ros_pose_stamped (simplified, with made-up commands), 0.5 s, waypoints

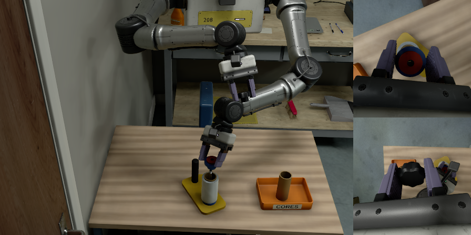R 654 -23 1335, 53 20 -82, 10 -98 -17, 38. L 615 -100 1063, 46 -34 -82, -60 -80 0, 48. Base. Camera 1683 -249 2004, -81 3 -58, 4 100 -1
right_pose: {position: {x: 0.6541, y: -0.0229, z: 1.3347}, orientation: {x: -0.955, y: -0.026, z: -0.281, w: 0.095}}
right_gripper: {position: 0.0375}
left_pose: {position: {x: 0.6148, y: -0.1003, z: 1.0626}, orientation: {x: 0.904, y: -0.305, z: 0.285, w: 0.093}}
left_gripper: {position: 0.0479}
base: {forward: 0.0000, left: 0.0000, turn_left: 0.000}

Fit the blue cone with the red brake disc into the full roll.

right_pose: {position: {x: 0.6539, y: -0.0226, z: 1.3346}, orientation: {x: -0.955, y: -0.026, z: -0.281, w: 0.095}}
right_gripper: {position: 0.0315}
left_pose: {position: {x: 0.6174, y: -0.1036, z: 1.0541}, orientation: {x: 0.901, y: -0.312, z: 0.284, w: 0.096}}
left_gripper: {position: 0.0454}
base: {forward: -0.0001, left: 0.0000, turn_left: 0.000}
